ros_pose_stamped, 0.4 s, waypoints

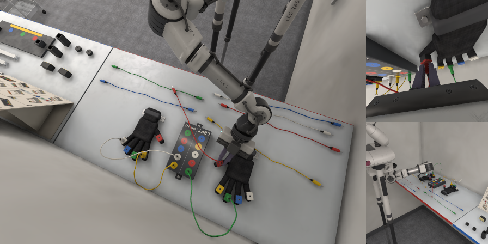R 790 184 908, 69 -3 -72, 4 100 -1, 11. Base. Camera 873 119 1534, -21 -21 -95, -50 86 -7
pose: {position: {x: 0.7902, y: 0.1843, z: 0.9079}, orientation: {x: 0.014, y: 0.928, z: -0.013, w: 0.372}}
gripper: {position: 0.0107}
base: {forward: 0.0000, left: 0.0000, turn_left: 0.000}

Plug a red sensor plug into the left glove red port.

pose: {position: {x: 0.7902, y: 0.1838, z: 0.8963}, orientation: {x: 0.014, y: 0.931, z: -0.013, w: 0.363}}
gripper: {position: 0.0000}
